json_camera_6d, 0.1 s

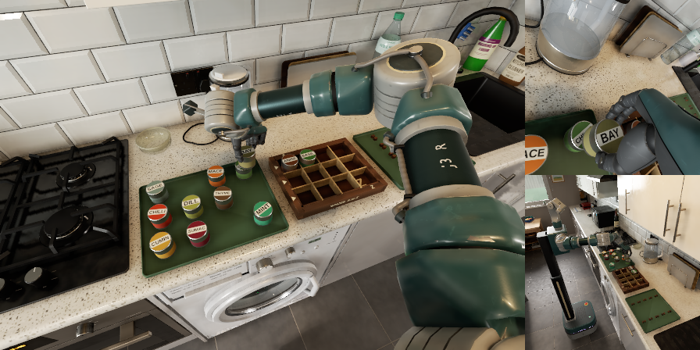R -47 -69 692, 1 66 75, 43 -68 60, 45, tips 15 16 125, 24 76 126, 6 76 125, -10 43 56, -22 41 51. Base. Head -20 49. Camera 1507, 0 -66 -75
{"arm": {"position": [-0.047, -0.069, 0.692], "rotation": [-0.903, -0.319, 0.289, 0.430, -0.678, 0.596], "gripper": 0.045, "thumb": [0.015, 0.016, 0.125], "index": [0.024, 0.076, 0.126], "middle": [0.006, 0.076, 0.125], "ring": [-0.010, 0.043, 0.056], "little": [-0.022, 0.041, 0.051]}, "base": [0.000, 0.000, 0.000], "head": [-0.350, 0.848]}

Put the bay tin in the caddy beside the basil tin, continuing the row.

{"arm": {"position": [0.010, -0.081, 0.702], "rotation": [-0.903, -0.318, 0.290, 0.430, -0.679, 0.595], "gripper": 0.030, "thumb": [0.016, 0.033, 0.122], "index": [0.023, 0.067, 0.124], "middle": [0.006, 0.067, 0.123], "ring": [-0.010, 0.043, 0.056], "little": [-0.021, 0.041, 0.052]}, "base": [0.000, 0.000, 0.000], "head": [-0.350, 0.848]}
